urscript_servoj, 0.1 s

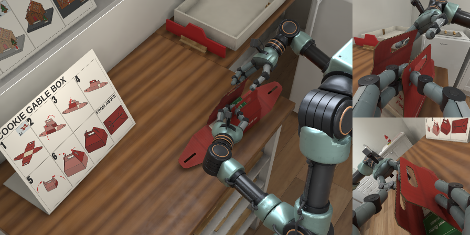R joints 5 -4 99 70 -96 48, 434 7 1043, -3 95 -30, 82 -15 -55, 70, tips 0 -44 146, 12 42 146, -12 43 146. L joints -21 18 114 91 -59 10, 398 98 1020, 41 -89 -21, -91 -41 0, 0, tips 0 6 144, 12 -8 147, -12 -8 146. Torso joints 833. Base. Camera -205 1026 2280, 44 -48 -76, -74 -67 0
servoj([0.0790, -0.0694, 1.7338, 1.2162, -1.6772, 0.8355]) # right
rq_move(114) # right
set_thumb([0.000, -0.044, 0.146]) # right
set_index([0.012, 0.042, 0.146]) # right
set_middle([-0.012, 0.043, 0.146]) # right
servoj([-0.3732, 0.3192, 1.9983, 1.5937, -1.0351, 0.1678]) # left
rq_move(255) # left
set_thumb([0.000, 0.006, 0.144]) # left
set_index([0.012, -0.008, 0.147]) # left
set_middle([-0.012, -0.008, 0.146]) # left
set_torso([0.833])
set_base([0.000, 0.000, 0.0000])

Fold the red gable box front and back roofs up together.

servoj([0.0622, -0.0616, 1.7379, 1.2262, -1.6736, 0.6843]) # right
rq_move(117) # right
set_index([0.012, 0.043, 0.146]) # right
set_middle([-0.012, 0.040, 0.146]) # right
servoj([-0.3750, 0.3182, 1.9978, 1.5937, -1.0312, 0.1654]) # left
set_thumb([0.000, -0.011, 0.135]) # left
set_index([0.012, 0.010, 0.138]) # left
set_middle([-0.012, 0.009, 0.138]) # left
set_base([0.000, 0.000, 0.0001])
